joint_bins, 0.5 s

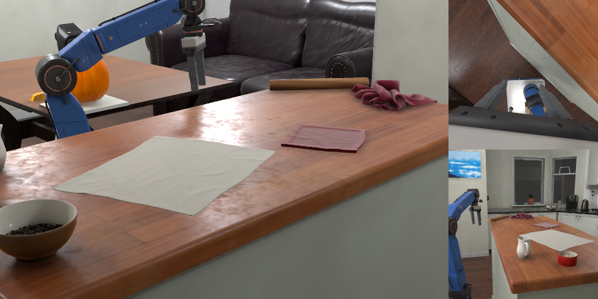R joints -22 -18 89 -3 105 31, 580 38 1086, 8 -2 -100, -18 -98 0, 88. Camera 749 -2117 1568, -4 95 -31, 100 3 -1

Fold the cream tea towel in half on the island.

181 114 113 122 142 107 155
